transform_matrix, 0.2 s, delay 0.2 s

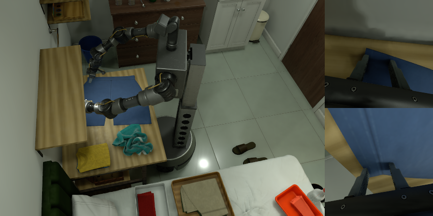R 684 -209 767, 35 5 -94, -14 99 0, 45. L 748 214 768, 55 8 -83, 14 -99 0, 45. Base. Camera 91 1170 2429, -1 -57 -82, -100 -6 5
right matrix: -0.927 -0.138 0.348 0.684 -0.130 0.990 0.045 -0.209 -0.351 -0.003 -0.936 0.767; gripper: 0.045
left matrix: 0.826 0.144 0.545 0.748 0.122 -0.990 0.077 0.214 0.551 0.003 -0.835 0.768; gripper: 0.045
base: 0.000 0.000 0.000

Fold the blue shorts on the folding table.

right matrix: -0.929 -0.137 0.345 0.684 -0.129 0.991 0.047 -0.204 -0.348 -0.001 -0.937 0.763; gripper: 0.026
left matrix: 0.828 0.137 0.544 0.749 0.115 -0.991 0.075 0.208 0.549 0.001 -0.836 0.764; gripper: 0.025
